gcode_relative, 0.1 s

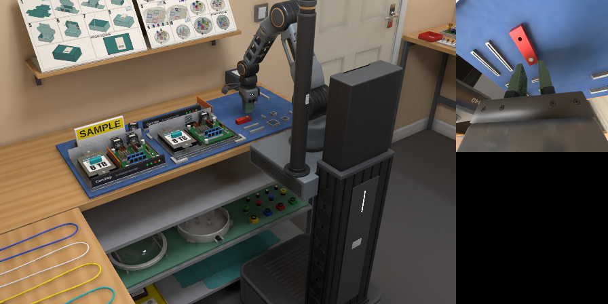R 432 18 932, 0 0 -100, 96 -26 0, 23. Base. Camera -1029 1065 1810, 72 -46 -52, -55 -83 -2

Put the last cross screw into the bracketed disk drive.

G91 G1 X0.1 Y2.2 Z-7.0 A0.0 B0.0 C-0.2 S23.2
